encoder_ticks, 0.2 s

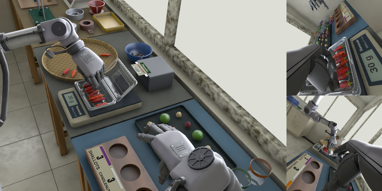R joints -5 25 117 91 -87 -67, 351 -156 887, 0 50 -86, 0 86 50, 96, tips 15 -12 123, 26 105 124, 5 106 125, -16 106 122, -40 102 103. L joints -19 24 122 51 -71 -64, 351 259 796, 22 3 -98, -33 94 -5, 2, tips 15 -33 108, 22 -56 110, 5 -44 65, -12 -42 58, -28 -40 53. Torso joints 468. Base. Camera 108 -492 1432, 39 65 -65, 88 -47 6
1996,2336,3378,3089,1054,1282,96,15,-12,123,26,105,124,5,106,125,-16,106,122,-40,102,103,1834,2319,3440,2634,1242,1317,2,15,-33,108,22,-56,110,5,-44,65,-12,-42,58,-28,-40,53,468,0,0,2048

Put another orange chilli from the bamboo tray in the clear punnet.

1996,2336,3378,3089,1055,1282,96,15,-12,123,26,105,124,5,106,125,-16,106,122,-40,102,103,1833,2320,3439,2635,1244,1317,10,15,-29,108,22,-62,110,5,-44,72,-12,-41,63,-28,-39,56,468,0,0,2048
